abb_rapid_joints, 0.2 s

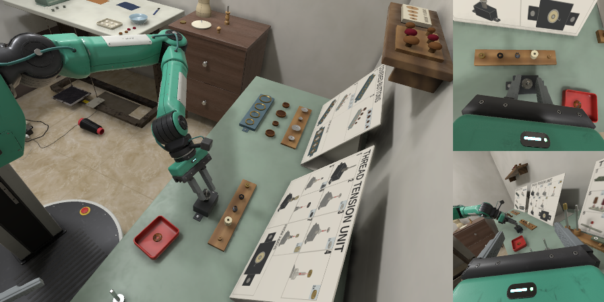R joints 43 47 -52 117 -74 24 -32, 551 -38 207, 30 95 -7, 94 -30 -17, 110. L joints 39 78 -53 129 -137 62 58, 529 378 76, 61 0 -79, 1 -100 0, 32. Torso joints 537. Camera 795 40 695, -37 59 -72, 79 60 8
T_ROB_R: MoveAbsJ [43.0,46.6,-51.8,117.4,-74.3,23.7,-32.0], vmax, fine, tool0;
T_ROB_R: g_MoveTo 110.0;
T_ROB_L: MoveAbsJ [38.9,78.4,-53.4,129.3,-137.3,61.9,58.2], vmax, fine, tool0;
T_ROB_L: g_MoveTo 32.0;
Set_torso [537.1];

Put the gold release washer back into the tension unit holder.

T_ROB_L: MoveAbsJ [41.8,79.8,-50.8,129.2,-132.0,64.8,56.8], vmax, fine, tool0;
